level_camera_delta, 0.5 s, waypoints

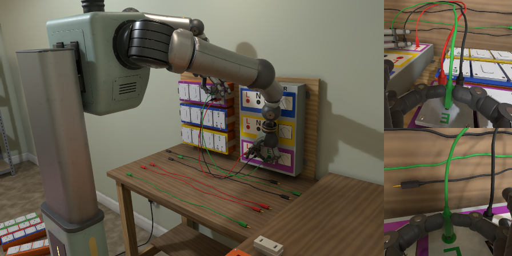R 283 542 1296, -6 98 20, -74 -18 65, 6, tips 0 -13 130, 23 78 145, 0 10 131, -23 79 145. L 83 275 1490, 19 98 -4, -67 16 72, 6, tips 0 14 130, 23 -78 145, 0 -10 132, -23 -79 145. Base. Camera 626, -2 28 96, 100 6 0

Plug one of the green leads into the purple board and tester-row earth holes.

R492504493513503489513t500494499i500512494m500507499r500512493 L493505493512497487514t500506500i500487493m500492499r500488493 B500500500
